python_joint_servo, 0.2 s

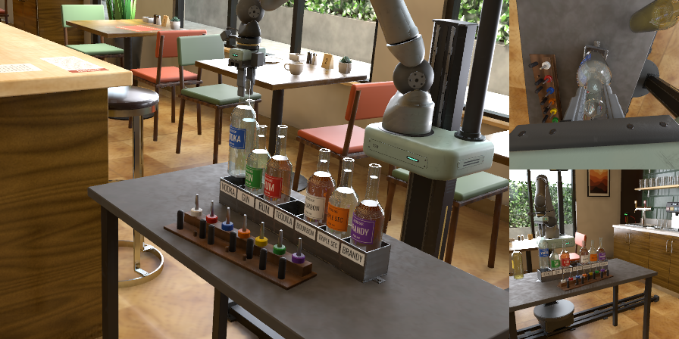R joints 40 22 16 102 -7 56 -126, 480 -231 345, 0 0 -100, -97 -25 0, 27. Torso joints 588. Base. Camera 1641 1233 749, -60 -73 -32, -78 62 6
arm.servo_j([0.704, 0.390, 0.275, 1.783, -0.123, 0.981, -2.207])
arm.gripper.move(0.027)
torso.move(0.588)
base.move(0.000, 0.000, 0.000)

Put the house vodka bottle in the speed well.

arm.servo_j([0.703, 0.401, 0.275, 1.801, -0.128, 0.954, -2.210])
arm.gripper.move(0.000)
